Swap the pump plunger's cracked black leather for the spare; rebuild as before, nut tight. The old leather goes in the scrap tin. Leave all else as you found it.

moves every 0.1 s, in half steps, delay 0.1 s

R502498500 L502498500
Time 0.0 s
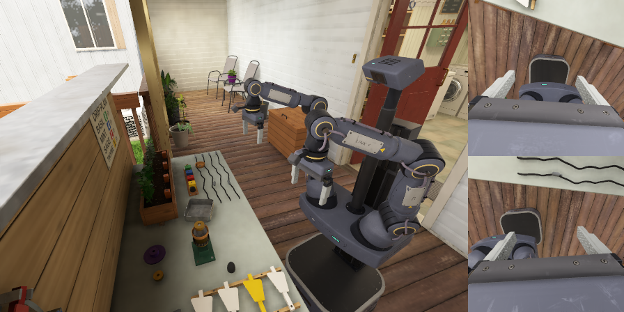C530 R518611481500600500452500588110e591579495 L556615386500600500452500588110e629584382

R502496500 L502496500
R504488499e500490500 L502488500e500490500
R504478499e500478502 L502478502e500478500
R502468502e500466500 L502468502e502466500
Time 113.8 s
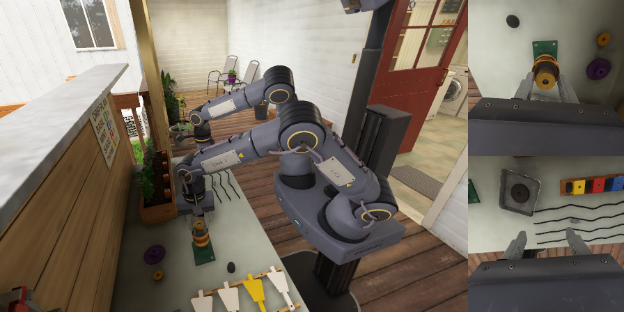C530 R466629447500600500470500595070e534539424 L467643377500600500403500476042e535547360

L502498500500518500500
L502498500500560500500
L502500500500594500500
L502500500500610500500
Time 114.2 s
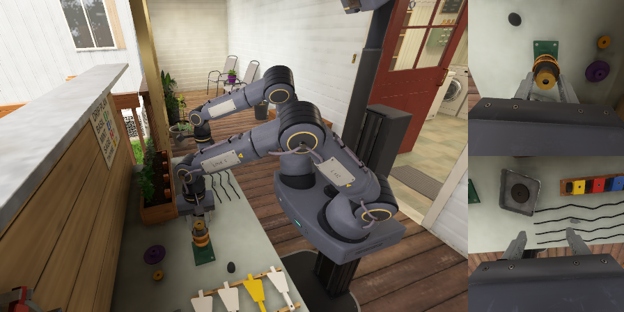C530 R466629447500600500470500595070e534539424 L467643377500600500401500485037e534548358

L502500500500610500500
L502500500500612500500
L500500500500612500500e493518467
L500500500500612500490
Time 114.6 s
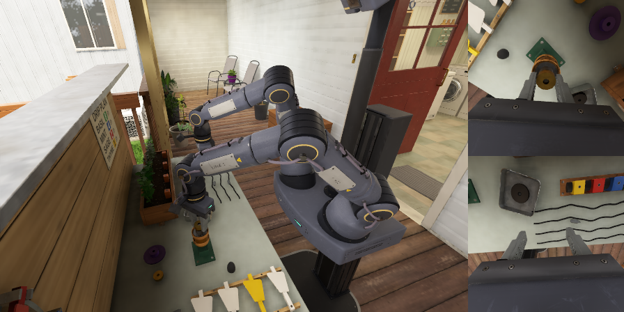C530 R466629447500600500470500595070e534539424 L467643377500600500421500562033e534550352

L500500500500614500500
L500500500500612500500
L500500500500612500500
L500500500500612500500
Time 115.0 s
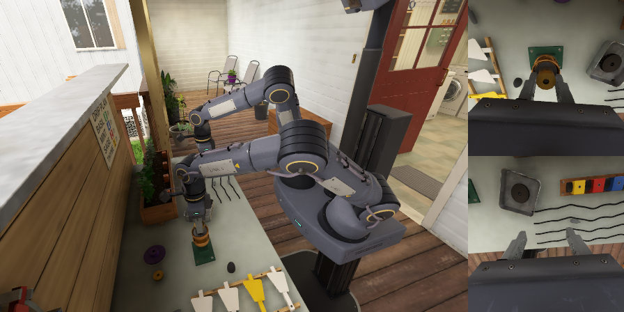C530 R466629447500600500470500595070e534539424 L467643377500600500491500600032e533553346

L500500500500612500500e492526473
L500500502500614500500
L500500502500612500500
L500500502500614500500
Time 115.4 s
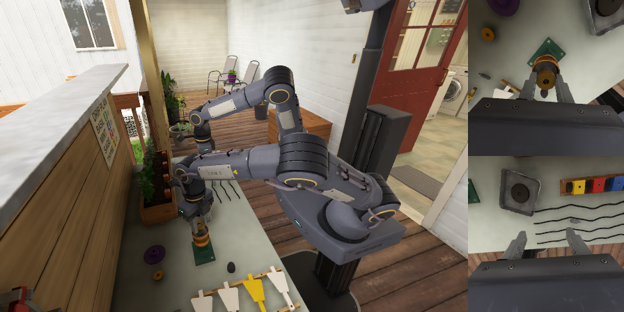C530 R466629447500600500470500595070e534539424 L467643377500600500567500574032e532558341

L500500502500614500500
L500500502500614500500
L500500502500614500500e491528479
L502500502500614500500
